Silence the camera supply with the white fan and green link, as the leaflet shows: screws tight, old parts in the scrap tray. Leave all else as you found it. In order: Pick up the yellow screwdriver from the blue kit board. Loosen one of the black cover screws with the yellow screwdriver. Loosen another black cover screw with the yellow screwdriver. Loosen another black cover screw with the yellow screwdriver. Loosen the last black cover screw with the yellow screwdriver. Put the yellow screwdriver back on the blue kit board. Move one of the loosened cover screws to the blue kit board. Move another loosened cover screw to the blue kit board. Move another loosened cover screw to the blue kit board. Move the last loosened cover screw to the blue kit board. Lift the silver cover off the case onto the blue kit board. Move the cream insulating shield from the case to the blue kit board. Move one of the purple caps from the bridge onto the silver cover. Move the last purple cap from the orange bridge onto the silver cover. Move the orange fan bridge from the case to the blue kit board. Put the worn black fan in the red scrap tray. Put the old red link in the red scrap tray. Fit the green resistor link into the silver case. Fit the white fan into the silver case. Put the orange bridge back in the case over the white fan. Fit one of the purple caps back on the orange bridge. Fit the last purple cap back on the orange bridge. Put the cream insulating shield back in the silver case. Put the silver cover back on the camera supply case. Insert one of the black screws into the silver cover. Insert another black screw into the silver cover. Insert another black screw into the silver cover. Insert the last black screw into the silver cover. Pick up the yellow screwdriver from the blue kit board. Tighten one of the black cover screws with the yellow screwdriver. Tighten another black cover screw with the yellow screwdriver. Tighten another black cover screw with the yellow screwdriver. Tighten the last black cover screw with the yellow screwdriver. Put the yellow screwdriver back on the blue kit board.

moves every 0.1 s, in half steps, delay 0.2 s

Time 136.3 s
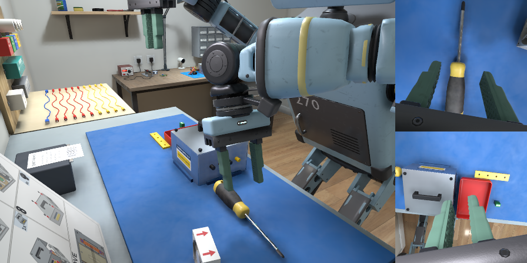C524 R475517409500600497430502572019e504488476 L520570348513596474405505470050e578510323

R515548494502572500500 L497460479515552492500
R515550496500574498500e498500512 L497464479517552495500
R515554496500574498500e500498512 L497466479515554496500
R517556495500572500500 L499468480514554498500
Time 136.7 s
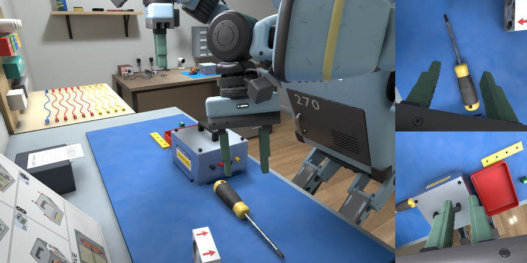C524 R478527408499600498478502598019e503490479 L520560344509598482401511510050e583509320

R517558495500572500500 L499468480514554498500
R517562497502572498500 L500472478512554498500
R515562496502570498500 L497472479512552500500
R513562496500562500500 L497472481512552502500
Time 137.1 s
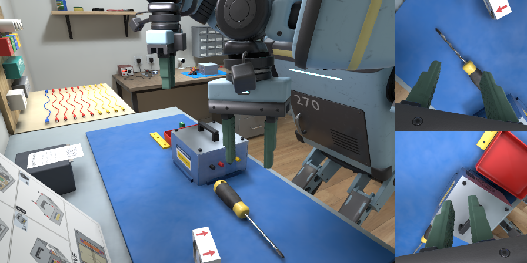C524 R482540407499600499533502594019e502490481 L520553339505599490414509550050e588509317

R513558496500554500500 L499474482512550502500e513494494
R511558498500544500500e486524500 L499478484510542502500
R507556497500532500500 L498482488508532503500
R502546498500518500500 L499490492504522503500
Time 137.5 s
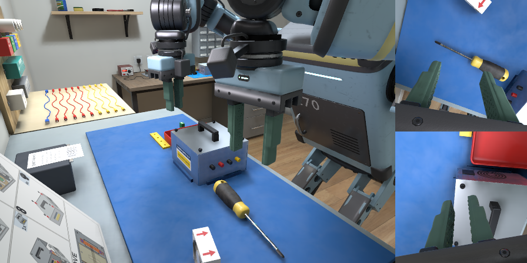C524 R485554406500600500571501570019e501492481 L519547335501600498439502579050e591509315

R502532500 L501496494502514500500
R502516500 L500498498
R500504500
hold
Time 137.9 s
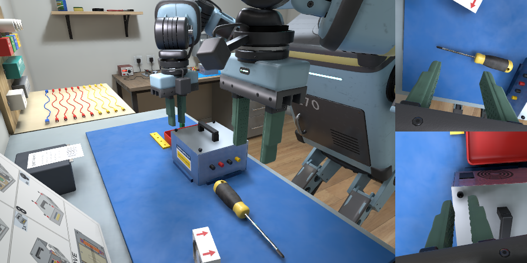C524 R485563406500600500579501562019e499496481 L519545333500600501452499587050e592509314

hold
R497508504
R495518507
R495524505
R498524502
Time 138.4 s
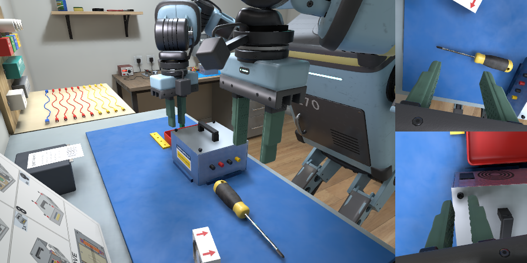C524 R485564406499600499579501562019e498497481 L519545333500600501451499587050e592509314

R500520500
R500512500
R500510500
hold
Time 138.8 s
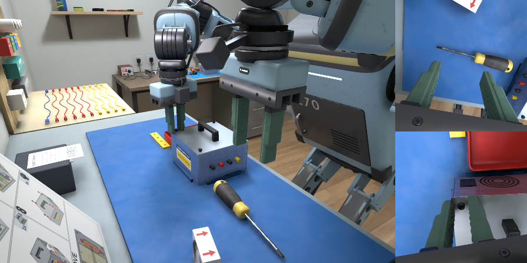C524 R485568407499600499579501562019e497499481 L519545333500600501451499587050e592509314

hold
R500502502
R500496502500500500481
R500494502
hold
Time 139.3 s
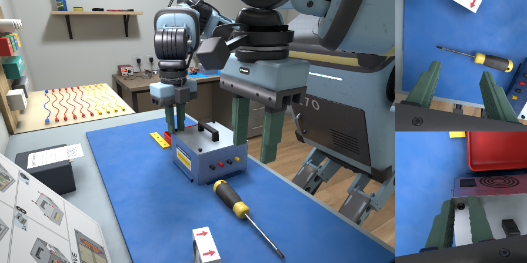C524 R485568407500600500579501562018e497499481 L519545333500600501451499587050e592509314

R500496500
R500496500500492500500
R500496500500452500500
R500496500500408500500
